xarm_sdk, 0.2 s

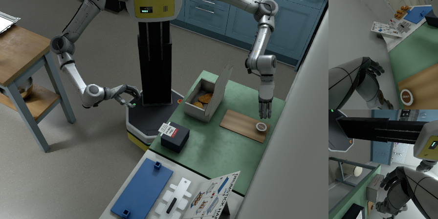R 556 -137 168, 37 79 -50, -91 42 0, 42, tips 14 22 134, 25 80 135, 6 80 135, -11 80 131. L 671 512 188, 12 22 -97, -95 32 -4, 87, tips 10 1 134, 25 -103 136, 7 -103 135, -11 -103 131. Base. Camera 1632 -50 1449, -62 4 -78, 8 100 -1
right.set_servo_cartesian([555.8, -136.6, 167.6, -179.9, 60.1, -114.9])
right.set_gripper_position(341)
right.move_thumb(13.9, 22.0, 134.3)
right.move_index(24.8, 79.8, 135.1)
right.move_middle(6.5, 79.8, 135.2)
right.move_ring(-11.3, 80.1, 131.4)
left.set_servo_cartesian([671.3, 512.0, 187.7, -177.5, 14.2, -107.8])
left.set_gripper_position(714)
left.move_thumb(10.2, 0.7, 134.2)
left.move_index(24.7, -102.5, 135.8)
left.move_middle(6.8, -102.6, 135.4)
left.move_ring(-11.5, -103.1, 131.1)
base.move(0.0, 0.0, 0.0)

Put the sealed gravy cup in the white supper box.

right.move_thumb(13.6, 21.4, 134.1)
right.move_index(24.7, 79.1, 135.3)
right.move_middle(6.5, 79.3, 135.4)
right.move_ring(-11.3, 80.0, 131.4)
left.set_servo_cartesian([673.2, 527.4, 136.3, -179.4, 16.3, -109.4])
left.move_thumb(10.0, 0.7, 134.1)
left.move_index(24.7, -102.6, 135.8)
left.move_middle(6.8, -102.5, 135.4)
left.move_ring(-11.5, -103.2, 131.1)
